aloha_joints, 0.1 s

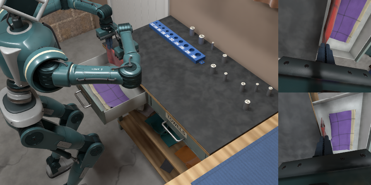R joints 86 38 -87 106 -93 91 -23, 437 -134 873, 0 0 -100, -100 -1 0, 2. L joints 82 25 -82 100 83 -95 -16, 439 61 872, 0 0 -100, -100 -1 0, 2. Torso joints 318. Base. Camera -108 -1212 1884, 34 62 -71, 84 -53 -6
[1.427, 0.441, -1.436, 1.744, 1.455, -1.662, -0.275, 0.02, 1.497, 0.666, -1.518, 1.850, -1.622, 1.590, -0.399, 0.02, 0.318, 0.000, 0.000, 0.000]

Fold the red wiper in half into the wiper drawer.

[1.401, 0.436, -1.457, 1.738, 1.419, -1.640, -0.276, 0.00, 1.469, 0.666, -1.535, 1.849, -1.655, 1.562, -0.400, 0.00, 0.318, 0.000, 0.000, 0.000]
